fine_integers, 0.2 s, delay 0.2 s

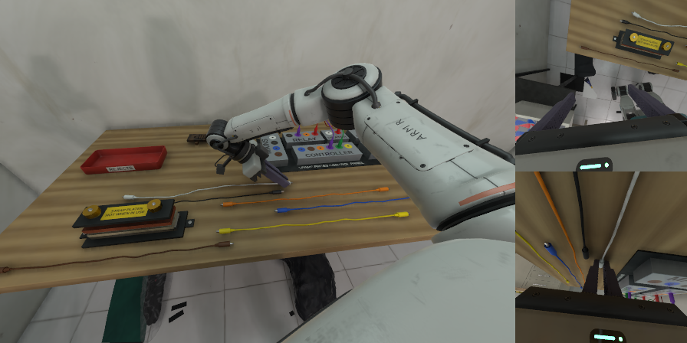R 478 -320 18, -28 -65 -71, 92 -39 0, 12. L 410 326 286, 0 0 -100, 0 -100 0, 128. Base. Head -29 42. Camera 144 -40 439, 66 -36 -66, -48 -88 0
47763,-32023,1779,21413,14135,-8899,1156,41040,32603,28633,31412,6,5,12800,0,0,0,-4983,7255

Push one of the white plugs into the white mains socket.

49665,-33053,6097,23033,13433,-7075,19,41051,32581,28644,31415,5,3,12800,15,-1,-1,-4978,7257
